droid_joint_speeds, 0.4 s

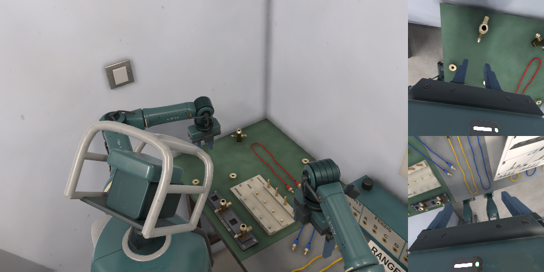R joints 99 22 -74 98 -78 108 -101, 413 -51 267, 0 0 -100, 0 -100 0, 110. L joints 89 91 -91 101 -99 90 -80, 364 537 110, 0 15 -99, 100 0 0, 36. Torso joints 351. Base. Camera -5 -517 1096, 26 73 -64, 92 -39 -8

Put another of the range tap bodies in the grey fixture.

[0.00, 0.00, 0.00, 0.00, 0.00, 0.00, 0.00, 0.00, -0.14, -0.07, -0.02, -0.57, -0.02, -0.20, -0.20, 0.67, 0.000, 0.000, 0.000, 0.000]
